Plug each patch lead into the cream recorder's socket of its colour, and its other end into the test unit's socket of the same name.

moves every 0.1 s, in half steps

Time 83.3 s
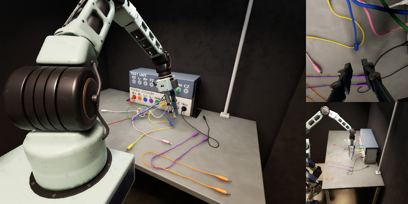C523 R527589428529594481554500584026e463473384

R496510507506508508500
R493522513513516517497
R490534518519522525500
R487540520521524525500
R490542516518520520500
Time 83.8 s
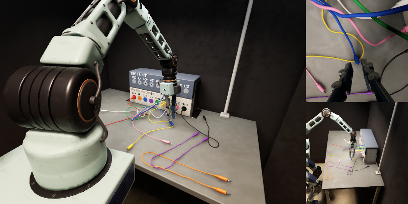C523 R525597432510599491567500574023e472474384

R495544511513512513500
R497536505
R498524502502502502477
R500510500
hold
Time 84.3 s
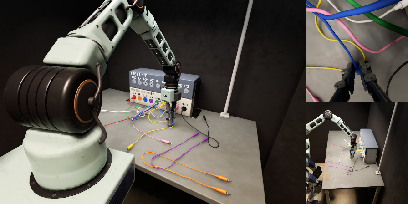C523 R524603433505600495570500571011e478477385

hold
hold
hold
hold
hold
R497478503
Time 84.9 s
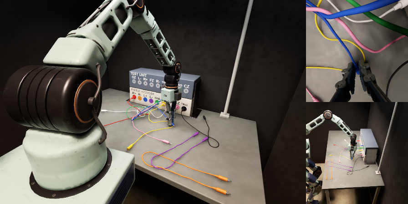C523 R524603433505600495570500571010e478477385

R492452508
R482428506500498500500
R474418498500492500500
R458430466500478500500
R446458432498464500500
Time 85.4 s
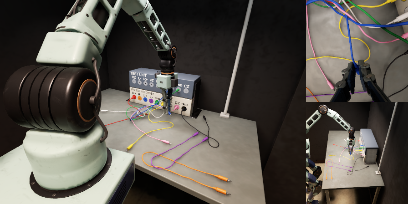C523 R517585429506600497561499579010e472465377

R436482430495450495500
R429498449494438492500
R431506497493430486500
R439506542494428480500
R444506575495426476500
